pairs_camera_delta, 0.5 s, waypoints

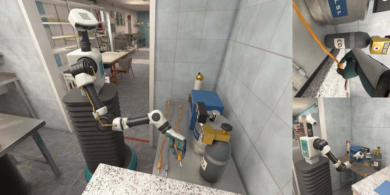R 164 293 648, 2 97 -23, 100 -4 -7, 3, tips 15 34 124, 16 61 125, 7 44 63, -10 41 56, -22 41 51. Base. Camera 711, -1 -87 -49

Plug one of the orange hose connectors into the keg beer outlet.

position x=+15 y=-92 z=+46 rotation rx=+3.7 ry=-27.4 rz=-14.0 grip=-3 thumb thumb_x=+4 thumb_y=+31 thumb_z=-14 index index_x=+5 index_y=-31 index_z=-15 middle middle_x=+0 middle_y=+1 middle_z=-1 ring ring_x=+0 ring_y=+1 ring_z=+0 little little_x=+0 little_y=+1 little_z=+0 | base forward=+0 left=-1 turn_left=+0.0
